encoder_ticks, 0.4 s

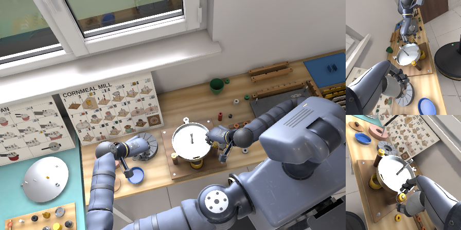R joints 43 18 -84 127 11 -96 69, 347 43 120, 0 -1 -100, 93 38 0, 34, tips 15 22 124, 24 71 126, 7 72 126, -10 40 66, -22 39 59. L joints 82 84 -92 107 120 -62 -68, 417 341 212, 0 0 -100, -18 98 0, 0, tips 15 -43 120, 24 -49 125, 4 -48 124, -10 -43 55, -22 -42 50. Torso joints 749. Base. Camera -47 341 1307, 46 -15 -88, -47 -88 -9
2538,2254,1095,3489,2175,950,2838,34,15,22,124,24,71,126,7,72,126,-10,40,66,-22,39,59,2980,2999,996,3267,3418,1340,1280,0,15,-43,120,24,-49,125,4,-48,124,-10,-43,55,-22,-42,50,749,0,0,2048

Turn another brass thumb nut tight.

2690,2385,1051,3454,2517,1360,2371,35,15,22,124,24,71,126,7,72,126,-10,40,66,-21,39,59,2979,2999,996,3265,3418,1340,1278,0,17,-61,111,21,-39,120,4,-38,119,-10,-41,59,-21,-40,54,749,0,0,2048
